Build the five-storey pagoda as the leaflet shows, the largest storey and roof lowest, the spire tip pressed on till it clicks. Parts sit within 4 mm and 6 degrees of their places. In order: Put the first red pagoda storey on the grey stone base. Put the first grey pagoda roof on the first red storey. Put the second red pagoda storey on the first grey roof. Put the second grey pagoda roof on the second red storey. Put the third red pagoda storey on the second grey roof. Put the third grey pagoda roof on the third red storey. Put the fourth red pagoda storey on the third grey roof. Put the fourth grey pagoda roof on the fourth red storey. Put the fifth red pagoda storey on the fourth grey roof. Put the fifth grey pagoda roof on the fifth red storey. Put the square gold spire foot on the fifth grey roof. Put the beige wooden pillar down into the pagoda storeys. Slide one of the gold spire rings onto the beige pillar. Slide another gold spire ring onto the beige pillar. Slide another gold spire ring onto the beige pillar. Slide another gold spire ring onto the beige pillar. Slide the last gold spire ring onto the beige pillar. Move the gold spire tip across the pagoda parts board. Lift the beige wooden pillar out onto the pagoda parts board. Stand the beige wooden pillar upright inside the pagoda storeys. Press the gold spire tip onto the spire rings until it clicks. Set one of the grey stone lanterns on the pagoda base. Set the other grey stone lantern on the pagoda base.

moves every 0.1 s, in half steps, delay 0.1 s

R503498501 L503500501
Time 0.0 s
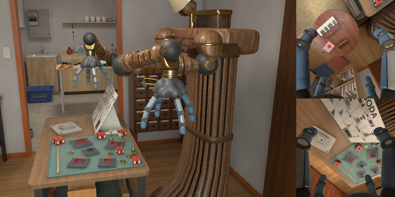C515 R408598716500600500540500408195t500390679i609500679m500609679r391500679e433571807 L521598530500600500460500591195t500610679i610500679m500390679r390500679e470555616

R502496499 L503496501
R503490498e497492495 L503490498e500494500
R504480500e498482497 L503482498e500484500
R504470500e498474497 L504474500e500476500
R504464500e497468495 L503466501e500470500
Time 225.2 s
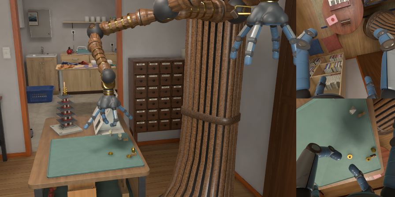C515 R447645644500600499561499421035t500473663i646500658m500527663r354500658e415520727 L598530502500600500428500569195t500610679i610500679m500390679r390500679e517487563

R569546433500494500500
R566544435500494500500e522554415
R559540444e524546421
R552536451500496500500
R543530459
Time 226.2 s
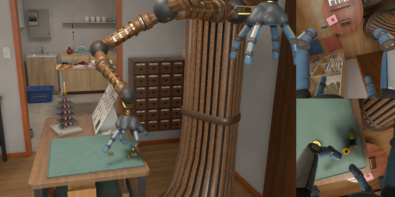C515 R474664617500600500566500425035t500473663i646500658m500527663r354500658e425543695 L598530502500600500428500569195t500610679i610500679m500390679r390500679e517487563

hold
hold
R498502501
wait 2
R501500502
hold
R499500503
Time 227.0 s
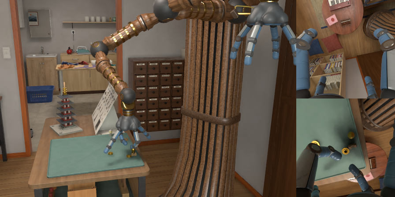C515 R474664617500600500567499425035t500473663i646500658m500527663r354500658e425543695 L598530502500600500428500569195t500610679i610500679m500390679r390500679e517487563

hold
hold
R498514501
R498526501
R499540503501500502500
R498550504
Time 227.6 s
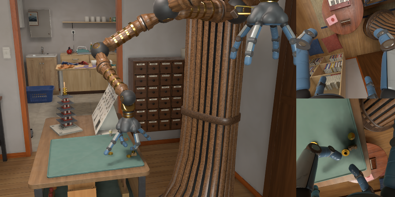C515 R474670618500600500566500425035t500473663i646500658m500527663r354500658e427546694 L598530502500600500428500569195t500610679i610500679m500390679r390500679e517487563

R499548503
R499540503
R498528501e509510487
R498518501
hold
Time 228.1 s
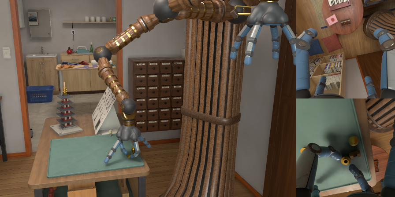C515 R474679618500600500567501425035t500473663i646500658m500527663r354500658e430550693 L598530502500600500428500569195t500610679i610500679m500390679r390500679e517487563

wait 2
R498502501
Rt500502500m500497500
Rt500505500m500495500
Rm500495500
Rt500504501m500495500
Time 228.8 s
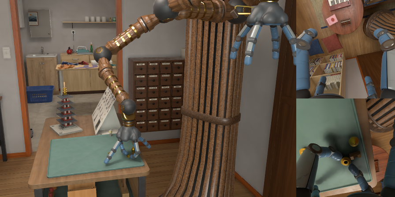C515 R474679618499600500566500425030t500475663i646500658m500525663r354500658e430551692 L598530502500600500428500569195t500610679i610500679m500390679r390500679e517488563

Rt500504501m500495500
Rt500505500m500495500
Rt500501498m500498498
Rt500503496i496500504m500494495r502500502
R498500501i492500506r505500504
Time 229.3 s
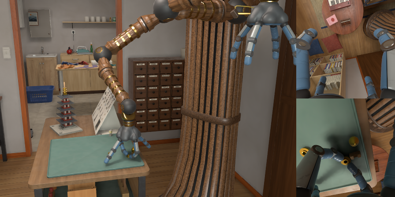C515 R474679618499600500566500425021t500479663i646500658m500520663r354500658e430551692 L598530502500600500428500569195t500610679i610500679m500390679r390500679e517488563

R498488501t500504498i492500506r507500505
R498472501i492500506m500494496r507500505
R499460503i492500506m500493496r508500506
R499458503t500505497i492500505m500492495r508500506
R498468501i492500505m499492495r508500505
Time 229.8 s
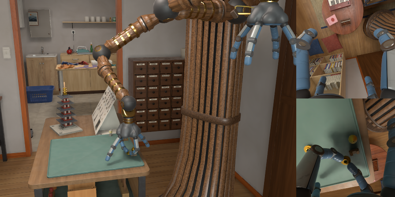C515 R474673618499600500566500425021t500479663i635500667m500520663r364500665e428548694 L598530502500600500428500569195t500610679i610500679m500390679r390500679e517488563

R498480501i492500505r508500505
R498490501i492500505r508500505
Ri491500505r508500505
Rr508500504
hold
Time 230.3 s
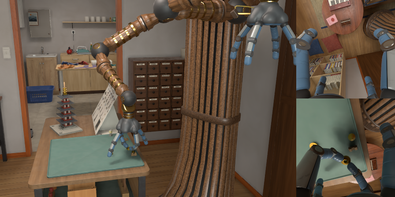C515 R474668618499600500566500425021t500479663i622500674m501520663r376500674e426545694 L598530502500600500428500569195t500610679i610500679m500390679r390500679e517488563

R498500501t500506496i497500501r504500502
R493492507i497500501r503500501
R483484515
R469476529
R456468542e474460538
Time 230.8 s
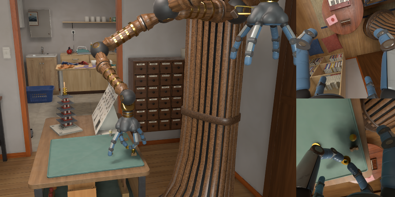C515 R472666619499600500566501425021t500480663i616500677m501520663r384500677e425544696 L598530502500600500428500569195t500610679i610500679m500390679r390500679e517488563

R440462554e468448551
R432458561e468444562
R430454565502502499500e470438566
R430452565
R427454565
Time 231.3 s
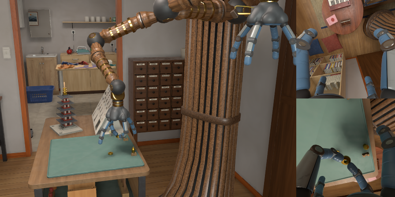C515 R457655634499600500566500425021t500480663i616500677m501520663r384500677e417529713 L598530502500600500428500569195t500610679i610500679m500390679r390500679e517487563

R427454565
R429454564
R430454565500502500500
R430456565e497430559
R430454565503502501500m497492495e499428550
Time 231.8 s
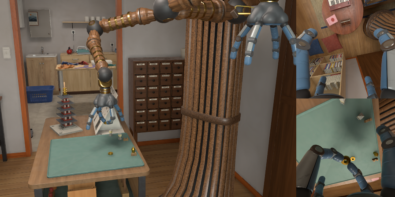C515 R436640653499600500565500424021t500480663i616500677m501520663r384500677e413507737 L598530502500600500428500569195t500610679i610500679m500390679r390500679e517488563

R429454564e504434552
R428456566e510436557
R428456566e512434554
R428454566m500492495e517442553
R431454567500502500500e529468572
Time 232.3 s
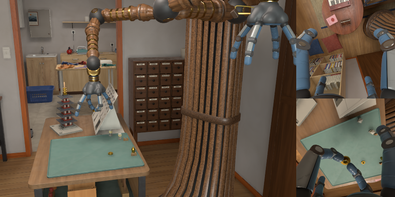C515 R418628670499600501565501424021t500480663i616500677m498520663r384500677e416492750 L598530502500600500428500569195t500610679i610500679m500390679r390500679e517487562

R431456567e533476571
R429456568
R430454565
R431456567502502499500
R430456565e522456531
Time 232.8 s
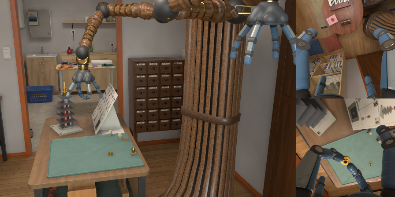C515 R400615688499600501564501423021t500480663i616500677m499520663r384500677e424482767 L598530502500600500428500569195t500610679i610500679m500390679r390500679e517488562

R428456566e521458527
R429456568501500502500e524468530
R431456567501502502500e523474528
R431456567e522470524
R433458566e519476519
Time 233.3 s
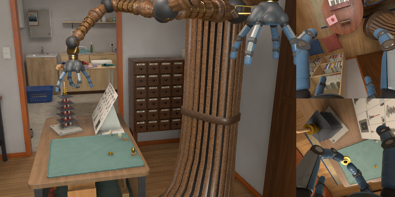C515 R381601707498600501563502423021t500480663i616500677m499520663r384500677e430473776 L598530502500600500428500569195t500610679i610500679m500390679r390500679e517487562

R437462561e514486515
R441466553e513486513
R449472546e507492507
R456482539e506494506
R465494531501502502500
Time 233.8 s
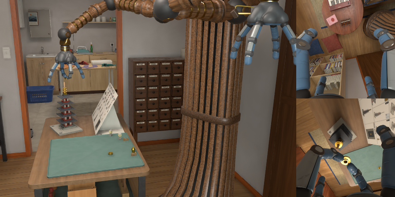C515 R365590723498600501563502422021t500480663i616500677m499520663r384500677e434470781 L598530502500600500428500569195t500610679i610500679m500390679r390500679e517487562

R477504519
R488510510
R492510505
hold
hold
